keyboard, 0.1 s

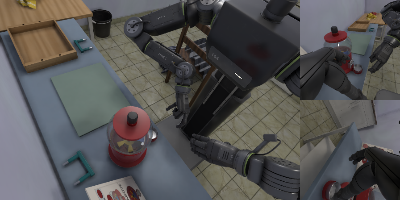R 202 629 375, -41 88 -23, 47 -1 -88, 78, tips 13 -6 104, 20 85 105, 5 84 105, -8 34 55, -18 32 50. L 266 487 212, 12 82 56, 98 0 -22, 81, tips 13 10 103, 18 -89 104, 3 -90 105, -11 -90 102, -24 -88 86. Base. Camera 1528, 13 80 58, 99 -16 0

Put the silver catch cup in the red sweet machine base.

esc
